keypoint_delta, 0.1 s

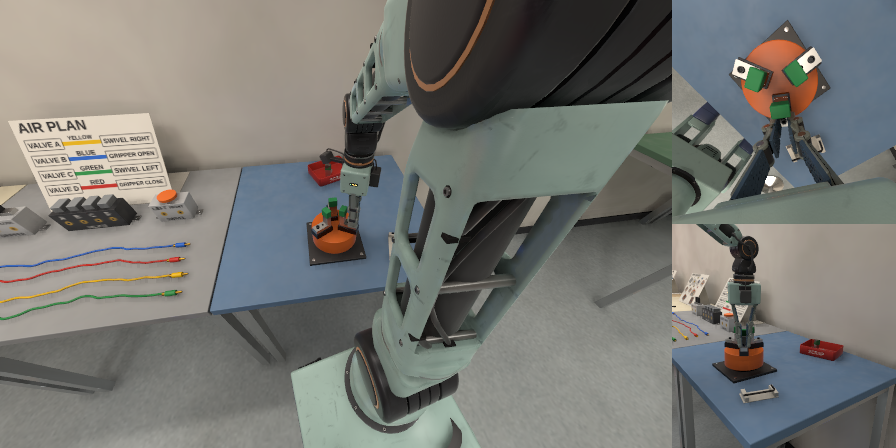R 49 446 429, 0 100 0, 24 0 97, 13. Base. Camera 1391, 0 74 68, 100 0 0

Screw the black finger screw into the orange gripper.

R500500500517500490483500510
